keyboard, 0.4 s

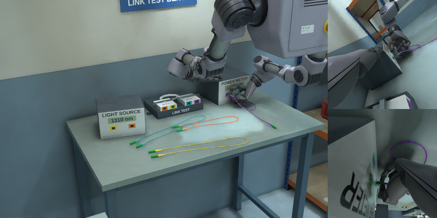R 302 739 1830, -100 8 5, 7 96 -26, 0, tips 15 37 109, 22 55 111, 5 45 63, -12 43 56, -28 40 51. L 187 708 1832, 28 94 20, -79 35 -51, 29, tips 55 -104 74, 30 -143 97, 5 -153 102, -20 -144 98, -44 -122 85. Base. Camera 789, -1 40 92, 100 3 0

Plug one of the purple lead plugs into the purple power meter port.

R> a3 r2 w7 L> x15 index 0 -1 -1 ring -1 -2 -2
